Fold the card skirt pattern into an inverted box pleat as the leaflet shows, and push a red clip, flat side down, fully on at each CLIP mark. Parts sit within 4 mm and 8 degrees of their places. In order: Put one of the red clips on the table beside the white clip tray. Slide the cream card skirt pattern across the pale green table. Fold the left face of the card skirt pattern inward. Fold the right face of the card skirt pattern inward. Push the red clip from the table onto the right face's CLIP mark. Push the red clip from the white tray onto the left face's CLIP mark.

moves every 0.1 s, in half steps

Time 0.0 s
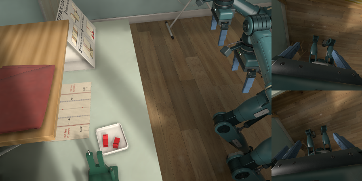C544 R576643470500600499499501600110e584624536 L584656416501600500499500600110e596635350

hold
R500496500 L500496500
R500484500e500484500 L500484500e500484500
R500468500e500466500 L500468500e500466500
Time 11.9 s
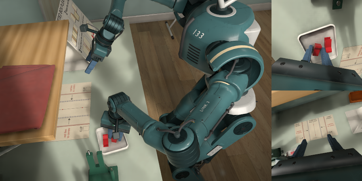C544 R443662454444582496493500600070e487611531 L470715400486599504404485524029e521641340

hold
hold
hold
hold
L500496500
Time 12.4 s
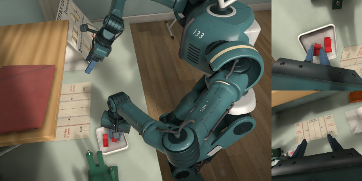C544 R443662454444582496493500600070e487611531 L470715400486599504404485524019e521641340

L500490500
L502480499
L504472500
L510462501
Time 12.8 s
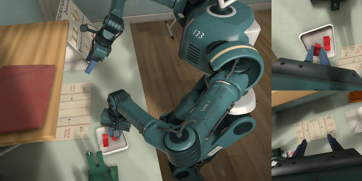C544 R443662454444582496493500600070e487611530 L470711400486599504404485524019e522640339

L513458502
L513462502
L510474501
L504486500
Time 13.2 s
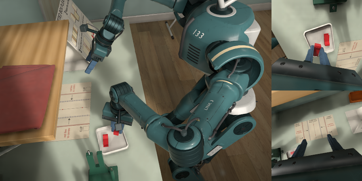C544 R443662454444582496493500600070e487611531 L472703401486599504404485524019e524637338

hold
hold
hold
L505502504500486500500
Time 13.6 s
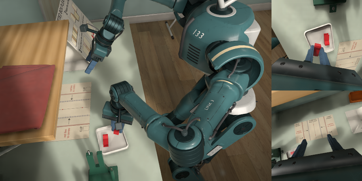C544 R443662454444582496493500600070e487611531 L473702401486599504404485522019e524637338

L512502509501470497500
L520502514503454496500
L525502516504440495500
L527504519505434493500e489502509
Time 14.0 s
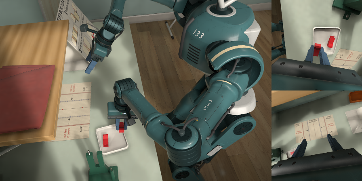C544 R443662454444582496493500600070e487611531 L477703404488599501402488485019e522638339

L527504519505432493500
L527504519503432494500
L529504518504432495500
L530504520503432494500
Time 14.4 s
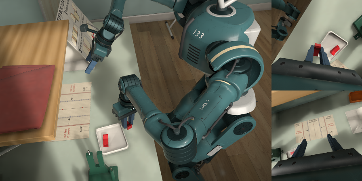C544 R443662454444582496493500600070e487611530 L483704408492600499421493439019e520639341

L528502521503432494500
L527502519503432494500
L527504519506432494500
L527506519506432494500e496506505
